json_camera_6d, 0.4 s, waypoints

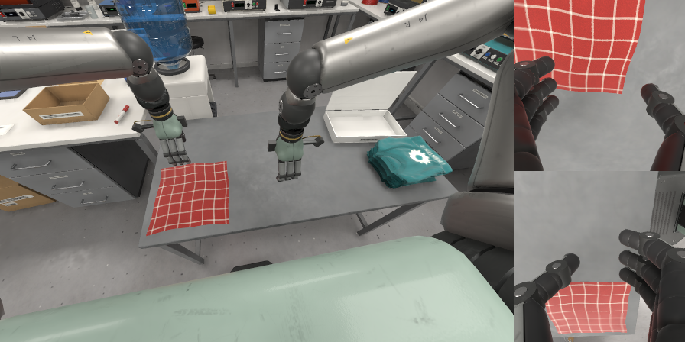R 87 -9 562, 0 57 82, 17 81 -56, 41, tips 0 -30 145, 23 28 147, 0 28 146, -23 29 147. L -266 -77 606, 0 57 82, -17 -81 56, 90, tips 0 54 145, 23 -53 147, 0 -53 147, -23 -53 146. Base. Head -10 55. Camera 1428, 0 -57 -82
{"right": {"position": [0.087, -0.009, 0.562], "rotation": [0.986, -0.141, 0.091, 0.168, 0.810, -0.562], "gripper": 0.041, "thumb": [0.000, -0.030, 0.145], "index": [0.023, 0.028, 0.147], "middle": [0.000, 0.028, 0.146], "ring": [-0.023, 0.029, 0.147]}, "left": {"position": [-0.266, -0.077, 0.606], "rotation": [-0.985, 0.145, -0.096, -0.173, -0.810, 0.560], "gripper": 0.090, "thumb": [0.000, 0.054, 0.145], "index": [0.023, -0.053, 0.147], "middle": [0.000, -0.053, 0.147], "ring": [-0.023, -0.053, 0.146]}, "base": [0.000, 0.000, 0.000], "head": [-0.174, 0.961]}

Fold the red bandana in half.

{"right": {"position": [0.088, -0.009, 0.563], "rotation": [0.986, -0.139, 0.094, 0.168, 0.810, -0.562], "gripper": 0.041, "thumb": [0.000, -0.031, 0.145], "index": [0.023, 0.029, 0.147], "middle": [0.000, 0.029, 0.146], "ring": [-0.023, 0.029, 0.147]}, "left": {"position": [-0.265, -0.077, 0.606], "rotation": [-0.985, 0.143, -0.098, -0.173, -0.810, 0.560], "gripper": 0.090, "thumb": [0.000, 0.055, 0.145], "index": [0.023, -0.053, 0.147], "middle": [0.000, -0.053, 0.147], "ring": [-0.023, -0.053, 0.147]}, "base": [0.000, 0.062, 0.000], "head": [-0.174, 0.961]}
